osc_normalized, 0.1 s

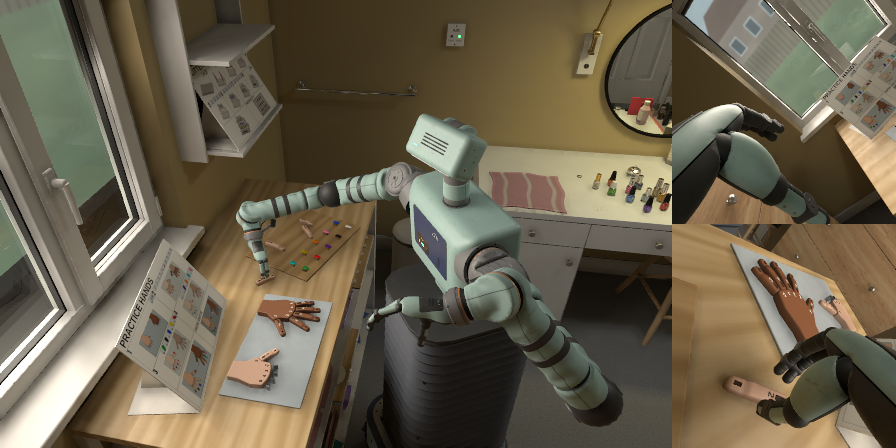R 499 -392 824, 0 1 -100, 2 100 1, 30, tips 13 18 105, 18 60 105, 4 61 105. L 356 363 1250, 38 -17 -91, -82 38 -42, 81, tips 13 10 103, 18 -89 104, 3 -90 105. Base. Camera 631 927 1930, -23 -78 -58, -95 31 -3

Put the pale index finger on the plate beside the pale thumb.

[0.004, 0.002, -0.001, -0.002, -0.005, 0.140, 0.26, 0.000, 0.000, 0.000, 0.000, 0.000, 0.000, 0.000, 0.000, 0.000, 0.002, 0.002, -0.001, 0.000, 0.000, 0.000, -1.00, 0.000, 0.000, 0.000, 0.000, 0.000, 0.000, 0.000, 0.000, 0.000, 0.000, 0.000, 0.000]
